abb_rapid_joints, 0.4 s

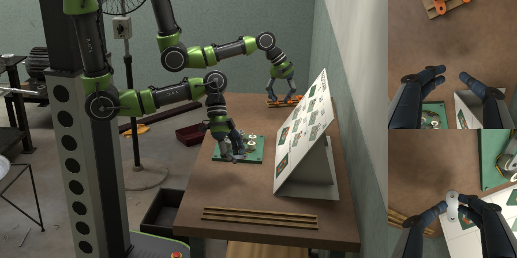R joints -29 -4 104 -36 -102 -53, 473 -85 80, 38 13 -91, 9 98 18, 18, tips 0 -18 145, 12 18 147, -12 16 147. L joints 23 3 100 16 -67 155, 520 380 96, 0 0 -100, 100 0 0, 25, tips 0 22 145, 12 -20 146, -12 -21 147. Torso joints 756. Base. Camera 825 -1350 820, -32 84 -44, 94 35 -3
T_ROB_R: MoveAbsJ [-29.4,-3.6,104.2,-36.1,-101.6,-53.0], vmax, fine, tool0;
T_ROB_R: g_MoveTo 17.6;
T_ROB_R: Set_thumb [0.0,-17.6,145.1];
T_ROB_R: Set_index [11.5,18.0,146.8];
T_ROB_R: Set_middle [-11.5,16.3,146.7];
T_ROB_L: MoveAbsJ [23.3,3.4,100.4,16.0,-67.1,155.3], vmax, fine, tool0;
T_ROB_L: g_MoveTo 25.0;
T_ROB_L: Set_thumb [0.0,21.6,145.5];
T_ROB_L: Set_index [11.5,-20.3,146.4];
T_ROB_L: Set_middle [-11.5,-20.8,147.0];
Set_torso [755.6];
Set_base [0.0,0.0,0.0];

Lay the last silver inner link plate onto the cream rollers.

T_ROB_R: MoveAbsJ [-38.3,4.5,96.3,-41.1,-96.2,-93.2], vmax, fine, tool0;
T_ROB_R: g_MoveTo 3.0;
T_ROB_R: Set_thumb [0.0,-9.6,142.5];
T_ROB_R: Set_index [11.5,11.0,144.8];
T_ROB_R: Set_middle [-11.5,10.8,144.9];
T_ROB_L: Set_thumb [0.0,21.7,145.6];
T_ROB_L: Set_index [11.5,-20.0,146.5];
T_ROB_L: Set_middle [-11.5,-20.7,147.1];
